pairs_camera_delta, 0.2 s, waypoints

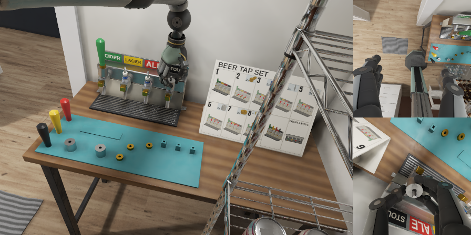R -19 -141 900, -12 75 66, -88 22 -41, 28, tips 0 -19 144, 23 13 144, 0 27 147, -23 11 144. L -584 -461 607, -12 74 66, 98 21 -5, 126, tips 0 76 145, 23 -74 147, 0 -74 147, -23 -74 147. Base. Camera 671, 12 -74 -66

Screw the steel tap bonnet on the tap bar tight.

R: position x=+1 y=+1 z=-1 rotation rx=-2.9 ry=+19.4 rz=+16.7 grip=-15 thumb thumb_x=+0 thumb_y=+13 thumb_z=-5 index index_x=+0 index_y=-3 index_z=-1 middle middle_x=+0 middle_y=-17 middle_z=-5 ring ring_x=+0 ring_y=-1 ring_z=+0 | L: position x=+0 y=+0 z=+0 rotation rx=-0.1 ry=+0.0 rz=+0.0 | base forward=+0 left=+0 turn_left=+0.0
